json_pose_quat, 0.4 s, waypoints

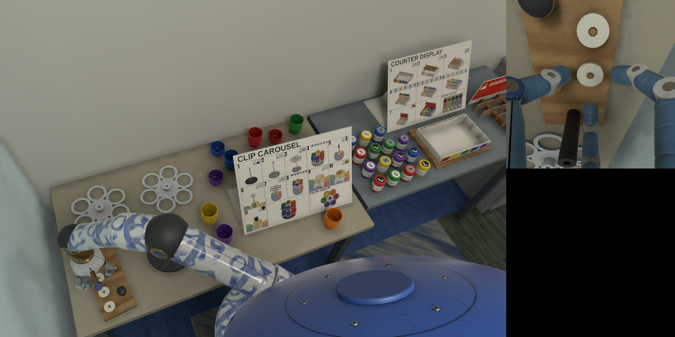R 555 309 51, 0 0 -100, 63 78 0, 46, tips 0 -31 147, 27 16 146, -27 16 146. Base. Camera -48 326 1298, 39 -43 -82, -67 -74 7
{"arm": {"position": [0.555, 0.309, 0.051], "rotation": [0.002, 0.331, 0.943, 0.001], "gripper": 0.046, "thumb": [0.000, -0.031, 0.147], "index": [0.027, 0.016, 0.146], "middle": [-0.027, 0.016, 0.146]}, "base": [0.000, 0.000, 0.000]}

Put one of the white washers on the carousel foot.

{"arm": {"position": [0.554, 0.308, 0.026], "rotation": [-0.002, 0.327, 0.945, 0.002], "gripper": 0.035, "thumb": [0.000, -0.024, 0.147], "index": [0.022, 0.013, 0.146], "middle": [-0.022, 0.013, 0.146]}}
